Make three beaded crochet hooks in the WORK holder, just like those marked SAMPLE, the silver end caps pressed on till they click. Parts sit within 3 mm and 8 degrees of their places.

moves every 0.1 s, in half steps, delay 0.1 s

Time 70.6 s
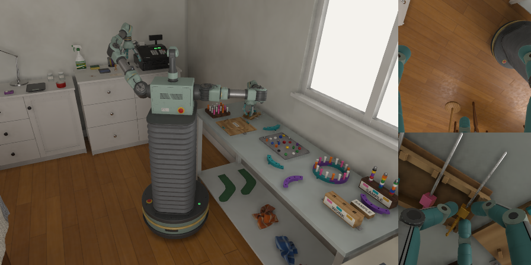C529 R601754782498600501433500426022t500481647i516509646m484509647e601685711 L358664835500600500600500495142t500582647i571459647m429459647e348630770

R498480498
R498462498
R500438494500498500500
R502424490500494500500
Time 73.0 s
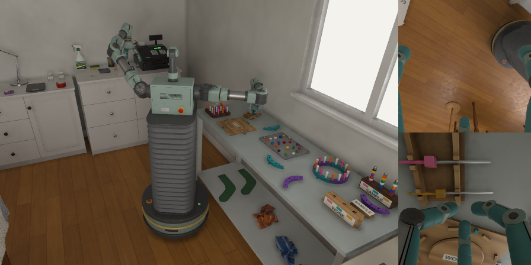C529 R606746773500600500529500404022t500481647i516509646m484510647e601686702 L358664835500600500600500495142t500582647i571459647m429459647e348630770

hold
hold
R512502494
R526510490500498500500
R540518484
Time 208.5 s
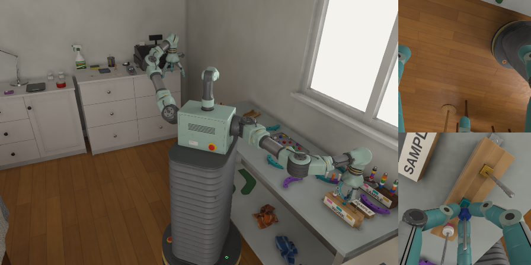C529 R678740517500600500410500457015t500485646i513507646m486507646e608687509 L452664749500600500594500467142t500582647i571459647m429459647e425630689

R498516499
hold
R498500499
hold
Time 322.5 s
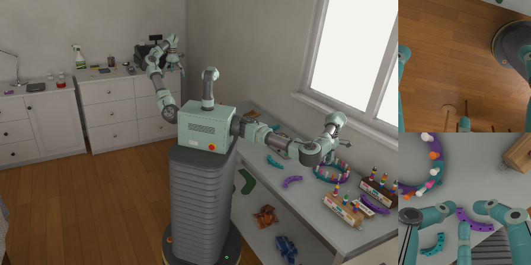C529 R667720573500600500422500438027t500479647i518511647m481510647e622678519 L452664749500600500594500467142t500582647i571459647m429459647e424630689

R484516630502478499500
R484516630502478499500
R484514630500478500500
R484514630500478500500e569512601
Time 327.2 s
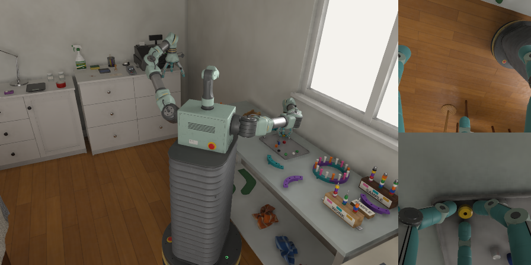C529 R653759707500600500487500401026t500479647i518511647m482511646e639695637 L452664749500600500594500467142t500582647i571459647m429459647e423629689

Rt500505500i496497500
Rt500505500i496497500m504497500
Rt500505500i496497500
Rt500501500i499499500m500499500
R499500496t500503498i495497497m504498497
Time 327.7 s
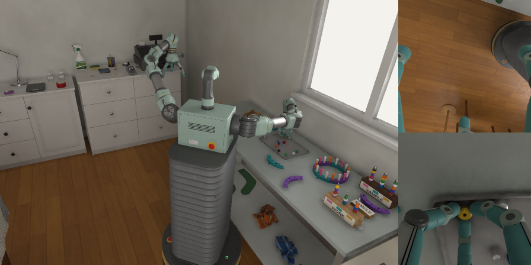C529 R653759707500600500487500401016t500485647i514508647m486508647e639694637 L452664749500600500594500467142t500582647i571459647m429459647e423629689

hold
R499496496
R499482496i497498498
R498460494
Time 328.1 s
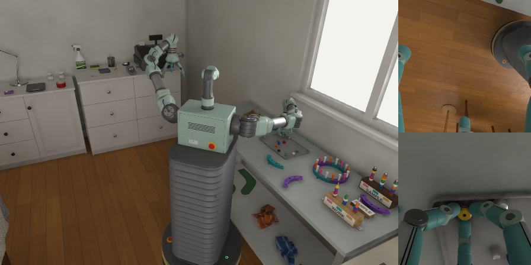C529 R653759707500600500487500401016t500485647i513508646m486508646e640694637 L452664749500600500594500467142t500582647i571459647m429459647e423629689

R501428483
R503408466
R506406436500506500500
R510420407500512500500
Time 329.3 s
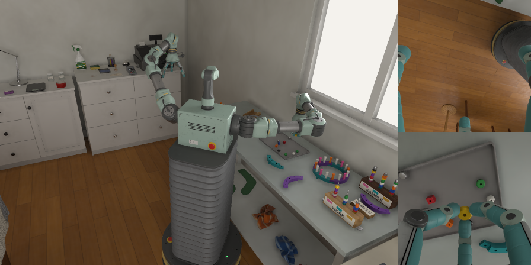C529 R659733661500600500463500407016t500485647i514508646m486508646e654682593 L452664749500600500594500467142t500582647i571459647m429459647e423629689

R516480368498520501500
R516478368498520501500
R516478368500520500500
R516478368500520500500
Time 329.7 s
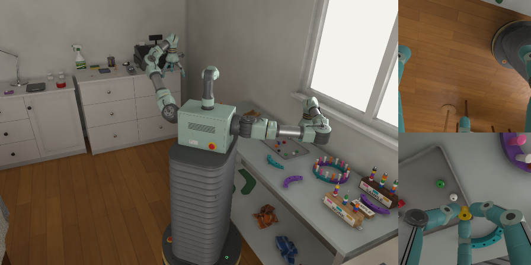C529 R662729637500600500452500412016t500485647i514508646m486508646e653681571 L452664749500600500594500467142t500582647i571459647m429459647e423629689

R516478368500520500500e464506392
R514478369498520501500
R514480369498520501500
R514478369498520501500
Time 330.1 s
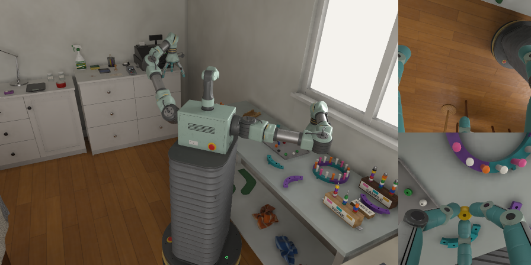C529 R665726614500600500442500419016t500485647i514508646m486508646e646682550 L452664749500600500594500467142t500582647i571459647m429459647e424630689

R516480368500520500500e445496410
R516478368500520500500e439496414
R516478368500520500500e440494424
R514478369498520501500
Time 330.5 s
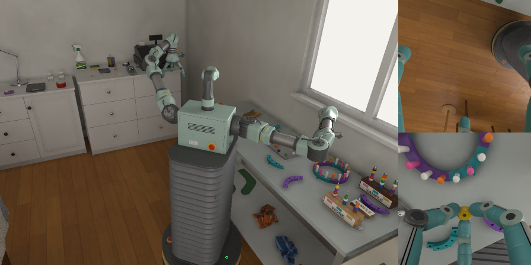C529 R668723591500600500432500427016t500485647i514508646m486508646e636681533 L452664749500600500594500467142t500582647i571459647m429459647e424629689

R514478369498520501500
R514480371500520500500
R516478368499520498500e439480447
R516478368499520498500e443482454
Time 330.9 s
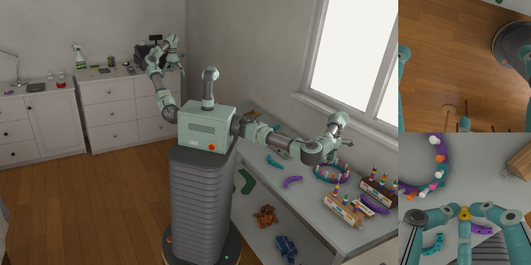C529 R671719565500600500423500437016t500485647i514508646m486508646e622677518 L452664749500600500594500467142t500582647i571459647m429459647e424630689

R516478368498520501500e450476465
R516480368498520501500e454476470
R514482369500522500500e462480476
R514484371499524498500
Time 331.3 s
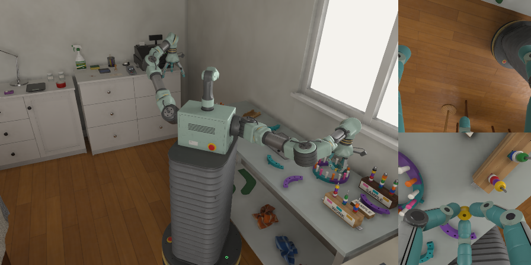C529 R674716545500600500416500446016t500485647i514508646m486508646e615674514 L452664749500600500594500467142t500582647i571459647m429459647e424630689

R514492375499522498500
R512498384498518499500
R510506412
R505512440
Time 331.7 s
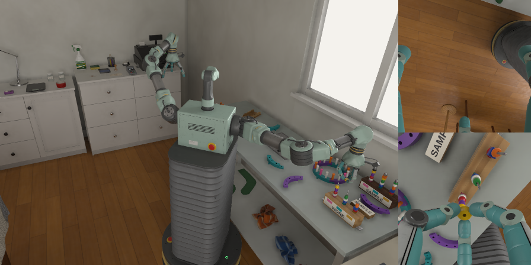C529 R677715523500600500410500457016t500485647i514508646m486508646e610671510 L452664749500600500594500467142t500582647i571459647m429459647e424630689

R502512470
R500506487500500500500
Rt500504498i497497499
hold
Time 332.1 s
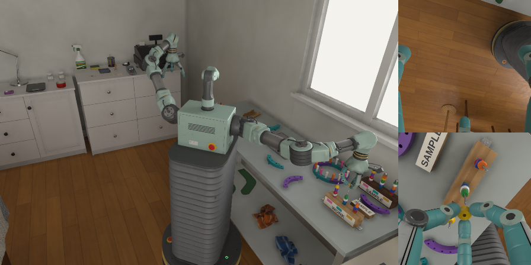C529 R678717518500600500410500457016t500485647i514508646m486508646e609671510 L452664749500600500594500467142t500582647i571459647m429459647e424630689

hold
hold
hold
R496496501
hold
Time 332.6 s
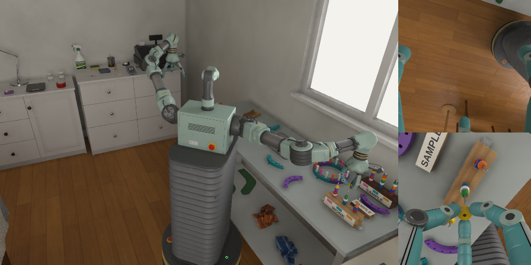C529 R678717518500600500410500457016t500485646i514508647m486508646e609671510 L452664749500600500594500467142t500582647i571459647m429459647e424630689

hold
hold
R501510496
R502522491
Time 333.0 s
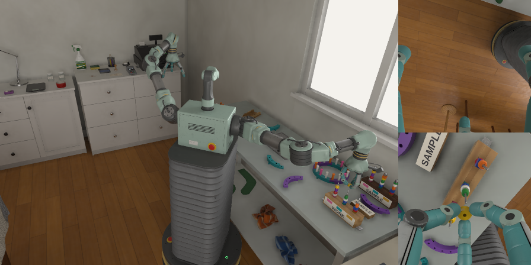C529 R678718518500600500410500457016t500485646i514508647m486508646e609671510 L452664749500600500594500467142t500582647i571459647m429459647e424630689

R500526494502500499500
R497522497e499526496
R494518500
R494514500
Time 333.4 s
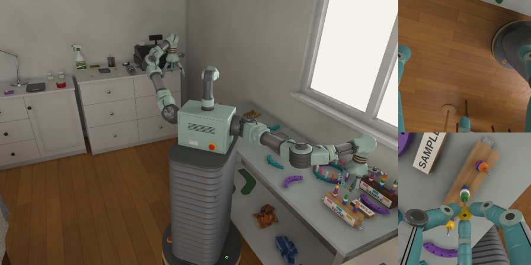C529 R678722518500600500410500457016t500485646i514508647m486508646e609674510 L452664749500600500594500467142t500582647i571459647m429459647e424630689

R496508501
hold
hold
R498498499
hold
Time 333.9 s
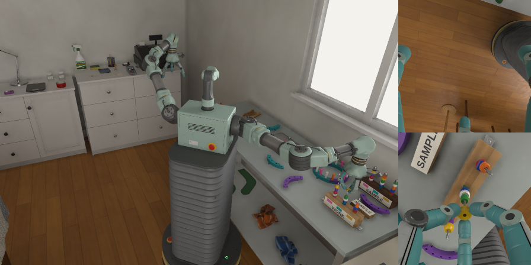C529 R677724518500600500410500457016t500485646i514508647m486508646e609677509 L452664749500600500594500467142t500582647i571459647m429459647e424630689

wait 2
R498514499
R499530498
R499538498i496497498
R499534498
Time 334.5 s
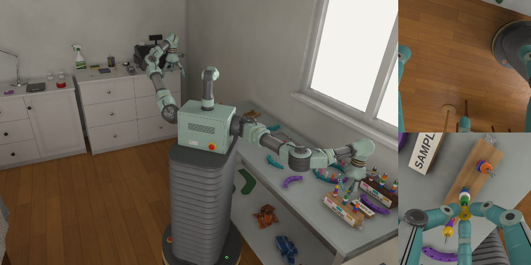C529 R677727518500600500410500457016t500485646i514508647m486508646e609678509 L452664749500600500594500467142t500582647i571459647m429459647e424630689

R498522499
hold
hold
hold
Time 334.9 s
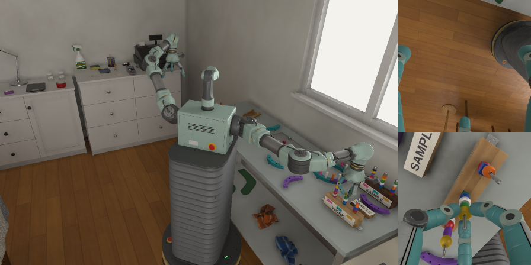C529 R678731518500600500410500457016t500485646i514508647m486508646e609681509 L452664749500600500594500467142t500582647i571459647m429459647e424630689

Rt500502500i498499499m502500500
R499498498t500501500i499500500m501500500
Rt500499500i501501500m499501500
Rt500497500i503501500m497501500
Rt500496500i504502500m496502500
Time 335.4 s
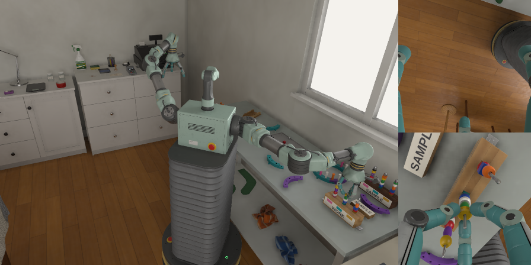C529 R678731518500600500409500457018t500484647i515509647m485509646e609681509 L452664749500600500594500467142t500582647i571459647m429459647e424630689

hold
Rt500497500m499501500
Rm499500500
R498488499
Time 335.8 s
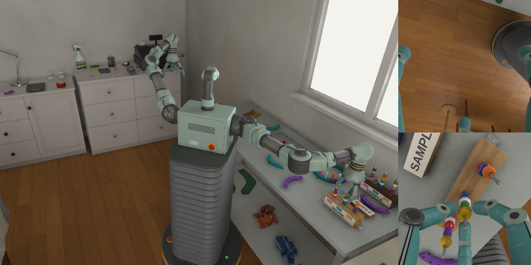C529 R678731518500600500410500457025t500480647i518511647m482511646e609681509 L452664749500600500594500467142t500582647i571459647m429459647e424630689

R498470499t500499500
R498446507
R502424520e514456511
R506426550500502500500
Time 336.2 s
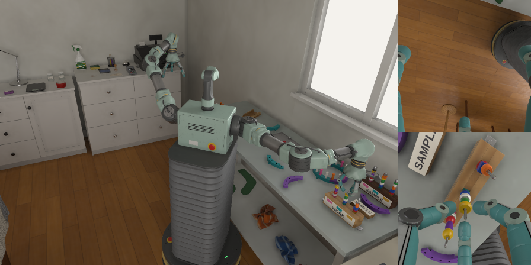C529 R678726518500600500409500457027t500479647i518511647m481510647e609678509 L452664749500600500594500467142t500582647i571459647m429459647e424630689

R515450585500506500500
R519478613500508500500
R522498625500510500500e552516535
R521508627500510500500e558522541
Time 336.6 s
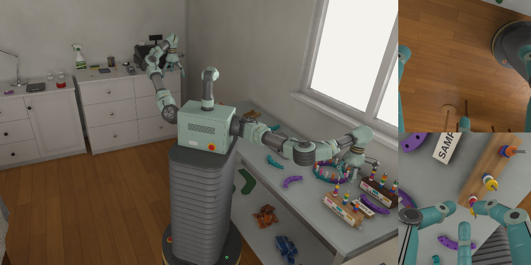C529 R681718534500600500408500460027t500479647i518511647m481510647e614673513 L452664749500600500594500467142t500582647i571459647m429459647e425630689

R521514627500510500500e562528547
R518516626500508500500e563524552
R518516626502508499500e565526558
R512520628502508499500
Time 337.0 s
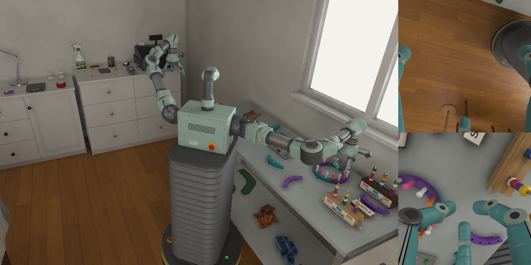C529 R685721556500600500406500466027t500479647i518511647m481510647e624677521 L453664749500600500594500467142t500582647i571459647m429459647e424630689

R508520629502510499500
R500520629500510500500
R493520627499510498500e553520566
R483520626501510498500e547522568 Le502502501
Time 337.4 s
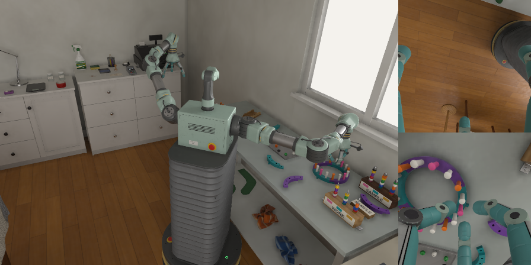C529 R686725579500600500404500471027t500479647i518511647m481510647e635681532 L453664749500600500594500467142t500582647i571459647m429459647e424630689

R474520624502510499500
R465520623502510499500
R456522621500510500500
R447522618500510500500
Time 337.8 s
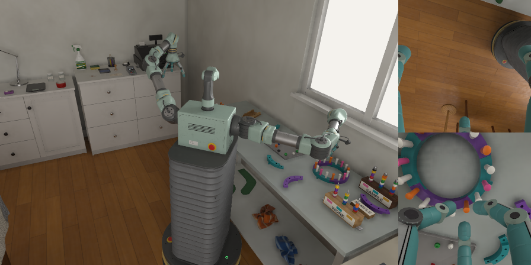C529 R682729602500600500403500477027t500479647i518511647m481510647e643684543 L452664749500600500594500467142t500582647i571459647m429459647e424630689

R439520614502510499500
R431522608502510499500
R426524605502510499500
R426528603500512500500
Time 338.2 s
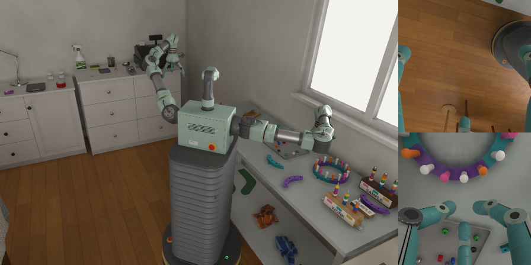C529 R672734622501600500401501483027t500479647i518511647m481510647e648684554 L452664749500600500594500467142t500582647i571459647m429459647e424630689

R425536601501514502500
R430544595501512502500
R437556583502508501500
R452556564502504499500e512500563
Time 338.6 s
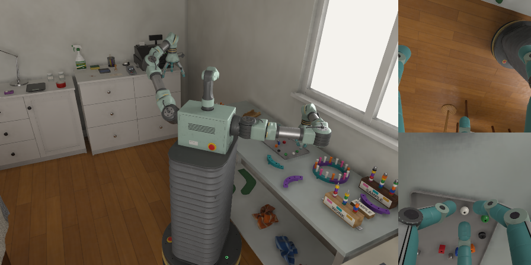C529 R658742642500600499400500491027t500479647i518511647m481510647e653683572 L452664749500600500594500467142t500582647i571459647m429459647e424630689

R469552538e509502543
R484536517e505502526
Re503504512
hold
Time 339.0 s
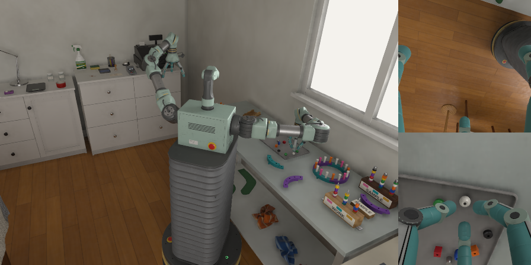C529 R654750647500600500400500491027t500479647i518511647m481510647e654683577 L452664749500600500594500467142t500582647i571459647m429459647e423629689

hold
hold
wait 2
R499508498
R499520498
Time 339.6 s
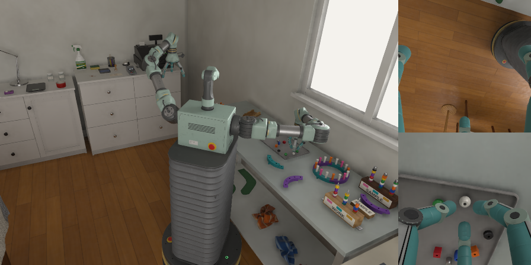C529 R654750647500600500400500491027t500479647i518511647m481510647e654683577 L452664749500600500594500467142t500582647i571459647m429459647e424630689

R498534499
R498536499
R498532499
R499522498
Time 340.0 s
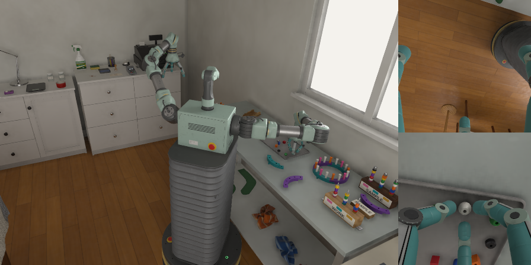C529 R654756647500600500400500491027t500479647i518511647m481510647e654684577 L452664749500600500594500467142t500582647i571459647m429459647e424630689

R499512498
hold
hold
hold
